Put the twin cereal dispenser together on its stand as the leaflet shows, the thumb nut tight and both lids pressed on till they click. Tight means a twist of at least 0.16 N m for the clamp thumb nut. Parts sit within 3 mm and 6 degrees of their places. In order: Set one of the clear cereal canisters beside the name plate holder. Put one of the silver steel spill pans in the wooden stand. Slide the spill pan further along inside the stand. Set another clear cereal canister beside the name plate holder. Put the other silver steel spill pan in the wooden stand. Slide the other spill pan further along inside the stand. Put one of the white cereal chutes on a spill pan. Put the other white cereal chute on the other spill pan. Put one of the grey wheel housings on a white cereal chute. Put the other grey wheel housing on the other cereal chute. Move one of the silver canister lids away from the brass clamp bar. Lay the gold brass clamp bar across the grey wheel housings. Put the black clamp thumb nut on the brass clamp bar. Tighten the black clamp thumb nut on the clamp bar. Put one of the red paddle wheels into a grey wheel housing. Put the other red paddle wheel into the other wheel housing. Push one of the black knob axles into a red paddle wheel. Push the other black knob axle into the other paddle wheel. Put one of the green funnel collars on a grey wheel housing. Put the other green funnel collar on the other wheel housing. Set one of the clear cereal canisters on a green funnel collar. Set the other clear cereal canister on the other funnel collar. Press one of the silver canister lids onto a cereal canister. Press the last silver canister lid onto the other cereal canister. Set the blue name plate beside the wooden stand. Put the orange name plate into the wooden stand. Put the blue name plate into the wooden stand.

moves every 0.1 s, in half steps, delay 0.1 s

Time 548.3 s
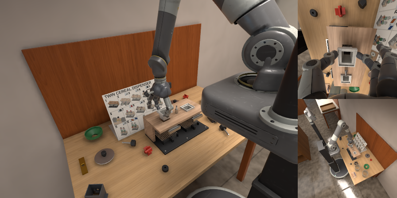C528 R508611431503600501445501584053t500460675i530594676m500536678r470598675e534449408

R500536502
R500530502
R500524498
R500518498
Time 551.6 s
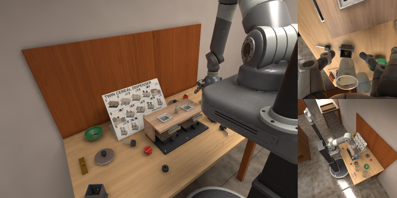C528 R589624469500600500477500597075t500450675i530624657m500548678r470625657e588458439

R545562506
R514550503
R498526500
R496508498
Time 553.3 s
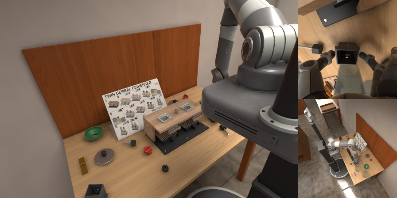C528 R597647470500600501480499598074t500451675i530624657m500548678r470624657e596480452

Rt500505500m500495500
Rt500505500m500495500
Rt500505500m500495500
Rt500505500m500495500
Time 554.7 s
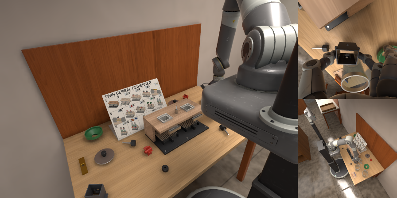C528 R596630470500600501498499600056t500459676i530609668m500538678r470611668e593463442

R431410516498550500500i500492505r500496502e433438446
R414424509498550500500i500492504r500501499
R401440497500552500500
R398458477500552500500r500498501
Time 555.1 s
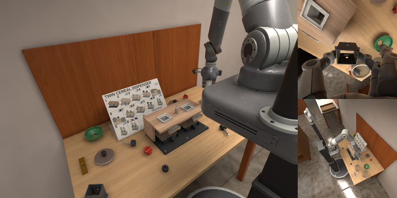C528 R580607473500600501541499591056t500459676i530599675m500538678r470604673e579449429

R398476457498552502500
R403494444500548502500
R412506439500544500500i500499501r500497501
R435518449500532500500
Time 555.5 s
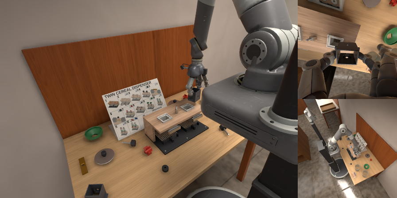C528 R558601464500600501573500568056t500459676i530596676m500538678r470603673e562443419

R466532473500516500500r500497501
R489530491i500499500r500496502
R498514500i500500499r500495502
R500502500500500502500
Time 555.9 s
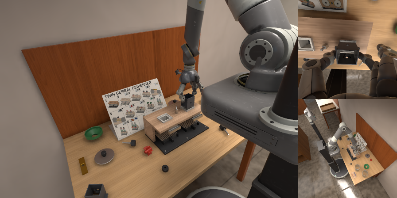C528 R548607457500600501583499556056t500459676i530595677m500538678r470599674e553446419

hold
hold
hold
hold
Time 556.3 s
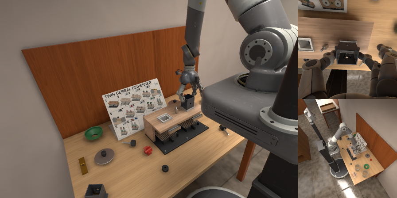C528 R548607457500600501583500556056t500459676i530595676m500538678r470595676e554446420

R502500502498500500500
R503504506
R500508504
R500512500500500498500
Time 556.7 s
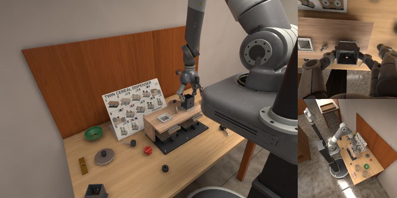C528 R549607458499600500583500556056t500459676i530595676m500538678r470595676e554447420

R500512500
R500512500
hold
hold
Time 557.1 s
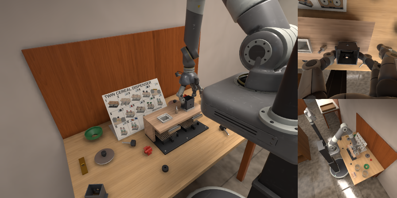C528 R549610458500600500583500556056t500459676i530595676m500538678r470595676e553449422

R500502500t500514497i500499500m500479495
R500504500t500505499i500499500m500493499
R500502500t500499500i500501500m500501500
Rt500498500i500501500m500502500
R500500500t500497500m500503500
R500494500t500496500m500503500
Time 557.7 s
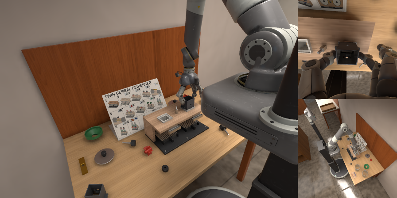C528 R549610458500600500583500556060t500457676i530596676m500540678r470595676e553449422

R500470500t500494500i500514493m500505500r500514493
R495448492t500496500i500520489r500520489
R465448465500492500500t500498500i500519488r500522486
R434462435500484500500i500515489r500515489
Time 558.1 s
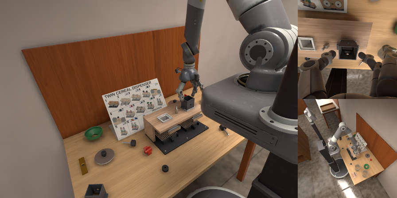C528 R547603457500600501583500556070t500452676i530611668m500545678r470610668e554445417

R412478417500480498500i500510492r500510492
R408486412500480498500i500507494r500506495
R410490411498480500500i500504497r500504497
R410494411498478500500
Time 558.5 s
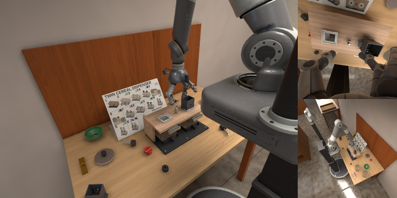C528 R528598438501600501573499568070t500452676i530623658m500545678r470623659e546439402

R408498412498478500500i500501499r500501499
R406502410498478502500
R408506410500478502500
R410510411500478500500i500504496r500503497
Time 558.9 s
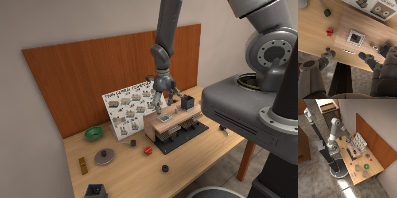C528 R510597421500600500563499578070t500452676i530622659m500545678r470623659e537439389

R408514412498478500500i500503497
R408520412498480500500
R410526413500480502500i500503497
R412530413500478502500i500503497e451534464
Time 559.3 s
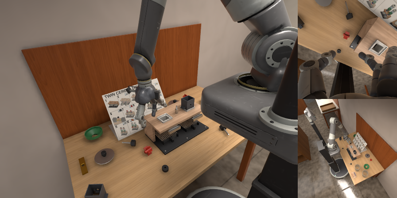C528 R487601399501600501547499588070t500452676i530620661m500546678r470622659e526443377

R412532415498478502500e449538466
R410536415498478502500i500503497e448546458
R412542415500478502500i500503497e448552456
R414548417500478502500i500503497e448558456
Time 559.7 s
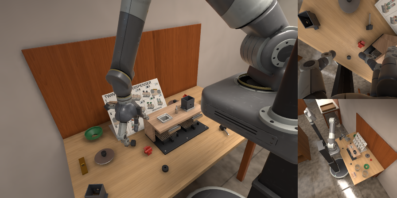C528 R468609380501600500532499595070t500452676i530619662m500546678r470622659e514452368

R417550421500480502500i500503497
R417554421500480502500i500503497
R417556421498480502500
R419558421498478502500
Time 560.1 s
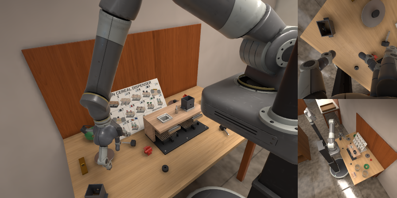C528 R449621361501600501516499599070t500452676i530616664m500546678r470622659e503466357

R421556425500480502500
R428554430500482502500i500506495
R450548452500488502500
R474542478498494504500
